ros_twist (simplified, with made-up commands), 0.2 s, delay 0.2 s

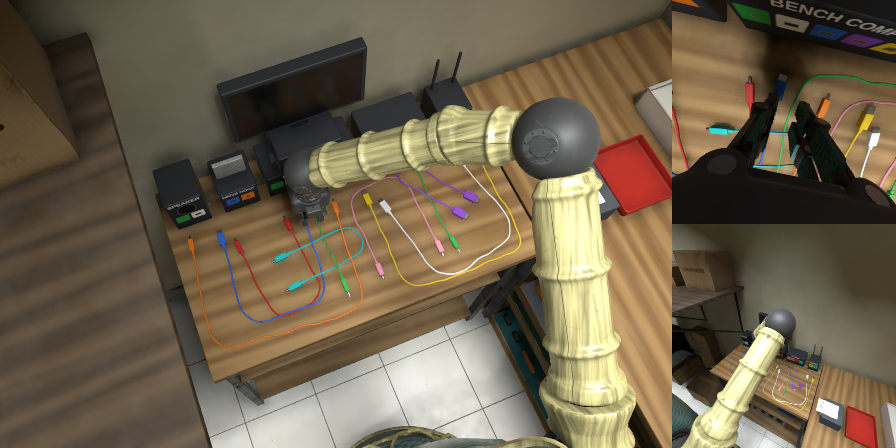R 747 0 63, 8 -1 -100, -9 -100 1, 24. Camera 206 136 1320, 36 -13 -92, -36 -93 -1

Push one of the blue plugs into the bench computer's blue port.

twist: {linear: {x: 0.003, y: 0.003, z: -0.003}, angular: {x: 0.00, y: 0.00, z: 0.00}}
gripper: {position: 0.024}
